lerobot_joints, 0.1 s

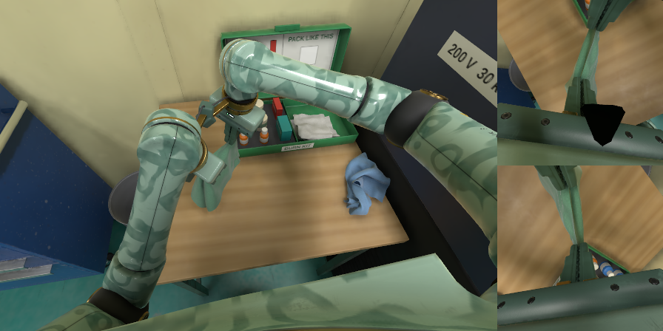R joints 70 22 -71 95 99 -108 -35, 490 -43 192, 12 17 -98, 67 71 21, 2. L joints 23 -6 -35 119 57 -148 49, 425 24 190, 42 -12 -90, -67 -71 -21, 3. Torso joints 373. Base. Head -11 56. Camera 124 -14 618, 55 -11 -83, -20 -98 0
{"right_j1.pos": 70.1, "right_j2.pos": 21.6, "right_j3.pos": -70.6, "right_j4.pos": 94.9, "right_j5.pos": 99.1, "right_j6.pos": -108.0, "right_j7.pos": -35.5, "right_grip.pos": 2, "left_j1.pos": 23.2, "left_j2.pos": -6.4, "left_j3.pos": -35.3, "left_j4.pos": 119.0, "left_j5.pos": 56.6, "left_j6.pos": -148.2, "left_j7.pos": 49.1, "left_grip.pos": 2, "t1.pos": 373.3, "forward.pos": 0.0, "left.pos": 0.0, "turn_left.pos": 0.0, "pan.pos": -11.4, "tilt.pos": 56.2}

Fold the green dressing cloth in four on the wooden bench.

{"right_j1.pos": 71.2, "right_j2.pos": 21.8, "right_j3.pos": -71.7, "right_j4.pos": 94.9, "right_j5.pos": 99.6, "right_j6.pos": -107.1, "right_j7.pos": -35.7, "right_grip.pos": 4, "left_j1.pos": 22.9, "left_j2.pos": -7.1, "left_j3.pos": -34.9, "left_j4.pos": 119.1, "left_j5.pos": 56.6, "left_j6.pos": -149.3, "left_j7.pos": 49.3, "left_grip.pos": 5, "t1.pos": 372.6, "forward.pos": 0.0, "left.pos": 0.0, "turn_left.pos": 0.0, "pan.pos": -11.3, "tilt.pos": 56.2}
